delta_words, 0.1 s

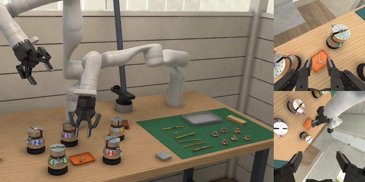R -347 406 1328, 61 72 -32, 73 -67 -11, 85. L -180 626 1304, -3 82 -58, -100 0 4, 39. Camera 747, 2 32 95, 100 -6 0

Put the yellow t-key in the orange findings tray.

R right 0 L up 30 tipaway 0
